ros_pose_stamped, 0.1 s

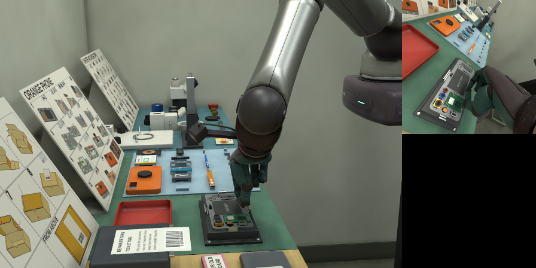R 471 307 44, -1 -1 -100, 2 -100 1, 3, tips 17 33 106, 19 57 108, 6 44 71, -10 40 63, -21 39 57. Base. Camera 589 1148 406, -5 -97 -25, -100 6 -2
pose: {position: {x: 0.4710, y: 0.3068, z: 0.0442}, orientation: {x: 1.000, y: 0.009, z: -0.003, w: 0.004}}
gripper: {position: 0.0030}
thumb: {thumb_x: 0.0174, thumb_y: 0.0325, thumb_z: 0.1063}
index: {index_x: 0.0186, index_y: 0.0574, index_z: 0.1081}
middle: {middle_x: 0.0063, middle_y: 0.0436, middle_z: 0.0707}
ring: {ring_x: -0.0098, ring_y: 0.0405, ring_z: 0.0629}
little: {little_x: -0.0215, little_y: 0.0393, little_z: 0.0566}
base: {forward: 0.0000, left: 0.0000, turn_left: 0.000}

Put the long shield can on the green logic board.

pose: {position: {x: 0.4725, y: 0.3377, z: 0.0372}, orientation: {x: 1.000, y: 0.010, z: -0.002, w: 0.001}}
gripper: {position: 0.0012}
thumb: {thumb_x: 0.0174, thumb_y: 0.0328, thumb_z: 0.1055}
index: {index_x: 0.0189, index_y: 0.0553, index_z: 0.1071}
middle: {middle_x: 0.0062, middle_y: 0.0436, middle_z: 0.0706}
ring: {ring_x: -0.0099, ring_y: 0.0406, ring_z: 0.0632}
little: {little_x: -0.0212, little_y: 0.0396, little_z: 0.0570}
